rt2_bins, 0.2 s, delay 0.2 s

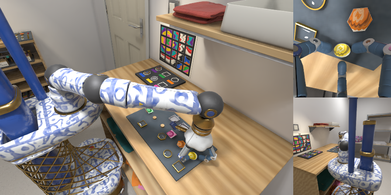R 375 -555 22, 0 0 -100, 100 -8 0, 39, tips 0 -28 133, 23 13 133, -24 13 132. Base. Camera 66 -732 556, 42 66 -63, 84 -55 -2

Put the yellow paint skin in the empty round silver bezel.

0 128 128 127 128 128 128 185 128 128 128 128 128 128 128 128 128 128 128 128
